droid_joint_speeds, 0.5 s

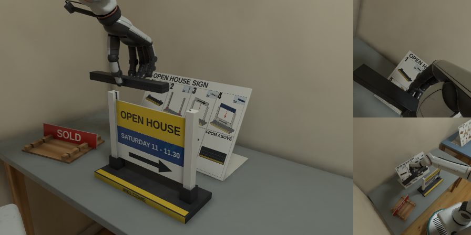R joints -28 -6 103 -20 53 -3, 545 263 285, 0 1 -100, 94 34 0, 32, tips 22 37 177, 30 90 178, 6 91 177, -17 91 171, -39 105 155. Torso joints 353. Base. Camera 161 -524 467, 56 76 -34, 81 -59 2

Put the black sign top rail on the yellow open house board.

[0.49, -0.29, 0.15, 0.32, 0.17, -0.65, 0.88, 0.000, 0.000, 0.000, 0.000, 0.000, 0.000, 0.000, 0.000, 0.000, 0.000, 0.000, 0.000, 0.000, 0.000, 0.000, 0.000, 0.000, 0.000, 0.000]
